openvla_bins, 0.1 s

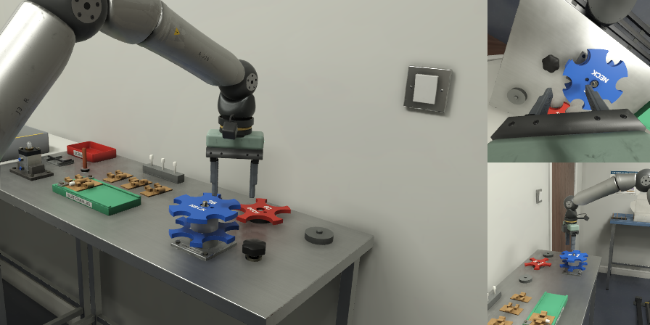R -21 56 987, -4 96 29, -100 -5 1, 65. Base. Camera 465, 4 -96 -29

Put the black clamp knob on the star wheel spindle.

132 129 123 129 102 121 150 128 128 128
